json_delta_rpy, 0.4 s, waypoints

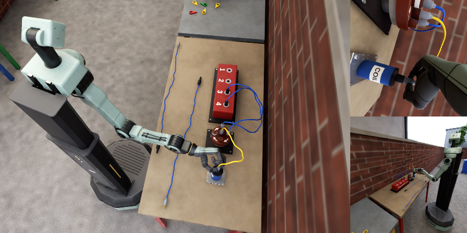R 43 -738 1012, -53 -76 -37, 79 -60 10, 2, tips 21 42 127, 24 72 130, 8 54 76, -14 52 67. Base. Camera -394 -768 2345, 42 24 -88, 41 -91 -6

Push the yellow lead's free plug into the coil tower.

{"arm": {"position": {"x": 0.6, "y": -1.2, "z": 0.9}, "rotation": {"roll": -0.2, "pitch": 0.2, "yaw": -0.1}, "grip": 0.02, "thumb": {"thumb_x": -0.1, "thumb_y": -1.4, "thumb_z": 0.1}, "index": {"index_x": -0.1, "index_y": 0.4, "index_z": 0.8}, "middle": {"middle_x": 0.0, "middle_y": -0.8, "middle_z": 0.5}, "ring": {"ring_x": 0.0, "ring_y": 0.0, "ring_z": -0.1}}}
